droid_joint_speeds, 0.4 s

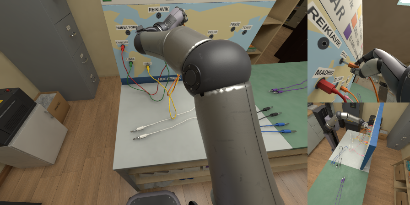R joints 139 -8 17 67 67 82 -49, 670 -173 343, 67 -65 -36, -1 -50 87, 4, tips 13 27 105, 13 50 106, 6 38 54, -8 36 48. Torso joints 669. Base. Head -6 49. Camera 129 -9 489, 66 -7 -75, -10 -99 0

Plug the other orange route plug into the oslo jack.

[-0.01, 0.00, 0.00, -0.02, 0.00, 0.00, -0.01, 1.00, 0.000, 0.000, 0.000, 0.000, 0.000, 0.000, 0.000, 0.000, 0.000, 0.000, 0.000, 0.000, 0.000, 0.000, 0.000, 0.000, 0.00, 0.00]
